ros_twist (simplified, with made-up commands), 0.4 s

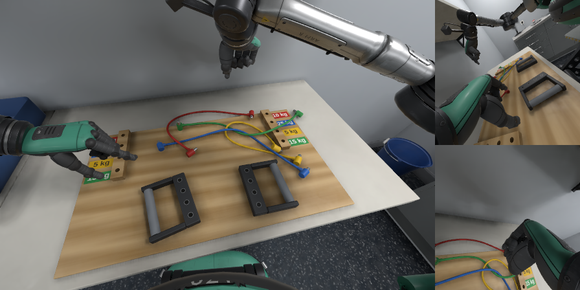R 543 -63 207, 14 7 -99, 92 -37 10, 0, tips 21 44 81, 17 48 125, 6 43 75, -10 40 66, -22 39 60. L 338 208 119, 0 -36 -93, -27 90 -35, 47, tips 17 -7 125, 15 -93 127, 6 -44 74, -10 -40 66, -22 -39 60. Base. Camera 135 -5 436, 61 -5 -79, -7 -100 1

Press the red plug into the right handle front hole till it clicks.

right_twist: {linear: {x: 0.000, y: 0.000, z: 0.000}, angular: {x: 0.00, y: 0.00, z: 0.00}}
right_gripper: {position: 0.000}
right_thumb: {thumb_x: 0.000, thumb_y: 0.000, thumb_z: 0.000}
right_index: {index_x: 0.000, index_y: 0.000, index_z: 0.000}
right_middle: {middle_x: 0.000, middle_y: 0.000, middle_z: 0.000}
right_ring: {ring_x: 0.000, ring_y: 0.000, ring_z: 0.000}
right_little: {little_x: 0.000, little_y: 0.000, little_z: 0.000}
left_twist: {linear: {x: 0.000, y: 0.000, z: 0.000}, angular: {x: 0.00, y: 0.00, z: 0.00}}
left_gripper: {position: 0.072}
left_thumb: {thumb_x: -0.001, thumb_y: 0.007, thumb_z: -0.004}
left_index: {index_x: 0.000, index_y: 0.000, index_z: 0.000}
left_middle: {middle_x: 0.000, middle_y: 0.000, middle_z: 0.000}
left_ring: {ring_x: 0.000, ring_y: 0.000, ring_z: 0.000}
left_little: {little_x: 0.000, little_y: 0.000, little_z: 0.000}
cmd_vel: {linear: {x: 0.000, y: 0.000}, angular: {z: 0.000}}
